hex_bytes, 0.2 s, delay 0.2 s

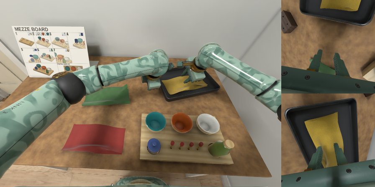R 243 442 457, -9 93 36, -23 -37 90, 32. L 41 441 407, -8 93 36, 21 37 -91, 32. Base. Head 0 52. Camera 543, 0 78 62, 100 0 0

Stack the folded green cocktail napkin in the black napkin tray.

800800800800800800B6A7FC7FF800800800800B4F7EBAA2800800800
